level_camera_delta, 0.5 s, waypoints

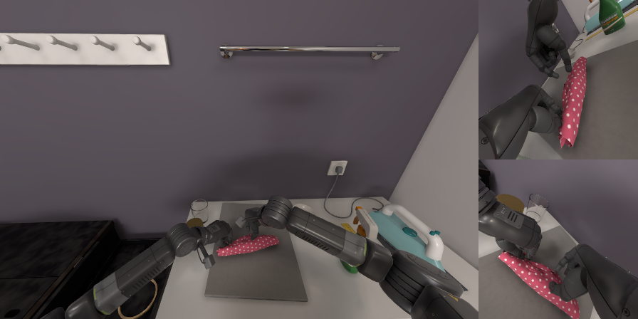R 43 521 422, -7 100 -2, -34 0 94, 13, tips 15 27 124, 15 67 125, 7 44 74, -10 40 66, -21 39 60. L -45 576 419, 22 95 21, -69 31 -66, 0, tips 15 -40 125, 16 -53 126, 7 -45 63, -10 -43 56, -22 -42 51. Base. Camera 822, 0 45 90, 100 0 0

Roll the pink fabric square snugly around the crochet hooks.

R483501491500516502499t500500500i500501500m500500501r500500500l500500500 L500500500500500500501t502483494i503516493m500500500r499500500l501500501 B500500500
